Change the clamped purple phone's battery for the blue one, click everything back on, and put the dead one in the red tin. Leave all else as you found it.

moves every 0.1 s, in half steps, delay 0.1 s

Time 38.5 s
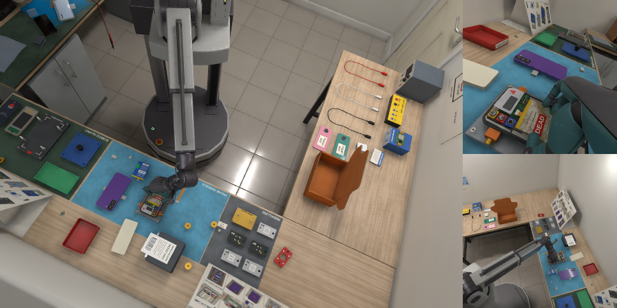C566 R451812327488594467409503540024t517517607i517577606m506534579r492530572l482531564e481758359

Rt501513496i501490496m500500498r500499497l501500499
R496498499
Rt501514496i502488496m501500498r500500496l501500498
R496496499t501514495i502487495m501499498r500500497
hold
R496494499t501516494i502485494m500499498r500500497l501500499
hold
Rt501517494i502483494m500500498r500500497l501500499
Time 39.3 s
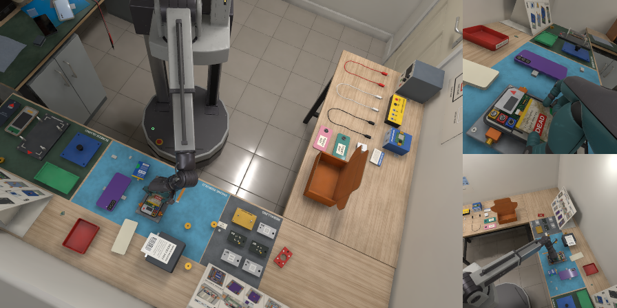C566 R451811327489594467409503540022t517518607i517578606m507533575r492529567l483531560e481757359

hold
Rt500518493i503482493m500500498r499500497l501500499
R498498499
Rt500519492i503481492m500500497l501500499
R498494499
R498486499
R498478499
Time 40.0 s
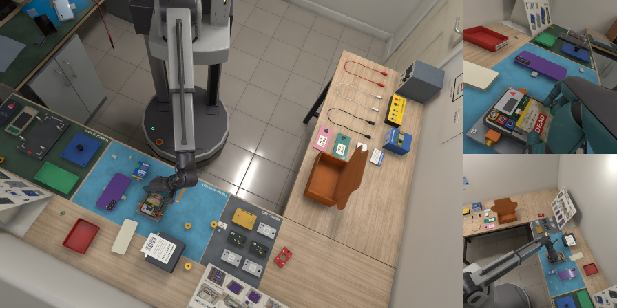C566 R451810327489594467409503541022t517519608i516579606m507533571r492529565l483531558e481756359

R498472499
R498476499
R499488497
hold
R500500500
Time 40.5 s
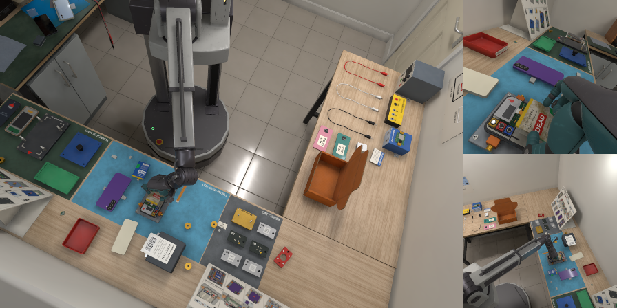C566 R451805327489594467409503540022t517519608i516579606m507533571r492529565l483531558e481752359

hold
hold
R517500493
R536500484t499517493i503482493m500500499r500500498l501500499
R556500476502498501500t499516493i503483494
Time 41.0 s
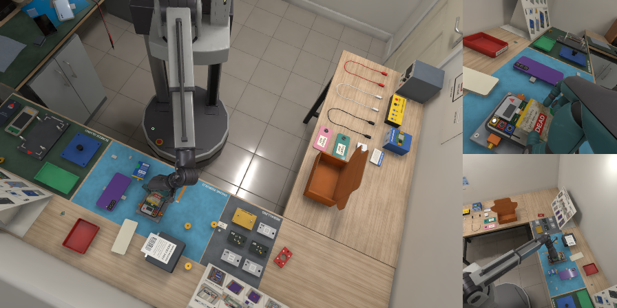C566 R453805326489594467409503540022t517519608i516579606m507533571r492529565l483531558e483752359

R570500472502496501500
R579500468t500515494
R584504466500498500500i503483494
R574518471500496500500t499514494i502484494
R560532477
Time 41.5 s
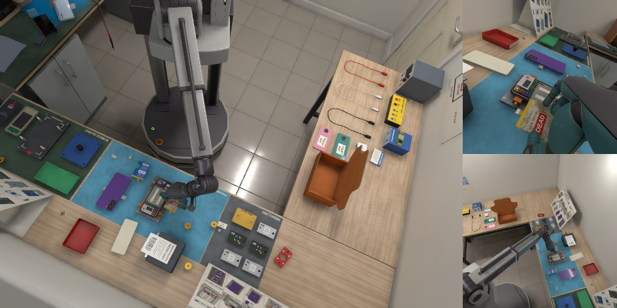C566 R472805319488594468408502539022t516519608i517579606m507533570r492529564l483531557e500753351

R536544486
R517548493
R505540497
R501528498
R498514499
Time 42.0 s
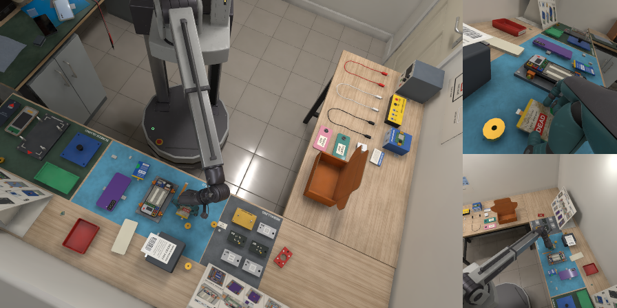C566 R482816315489594468407502538022t516519607i516579606m507533570r492529564l483531557e508763347

hold
hold
R498500499502500501500t500507498i501492498
Rt499500500i500501500r500500499l500500499
Rt500499500i500501501r500499500l500499500
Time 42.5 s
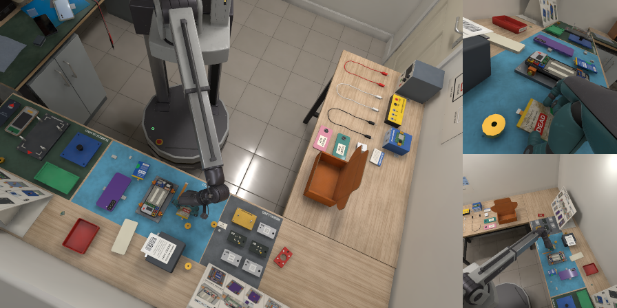C566 R482818315489594468407502538022t516519607i516579606m507533570r492529564l483531557e508764347

Rt500499501i500501502r500500501l500500501
Ri499502503r500500501l500500501
Rt500498501i499502504r500501500
Ri499503504
Ri499504503
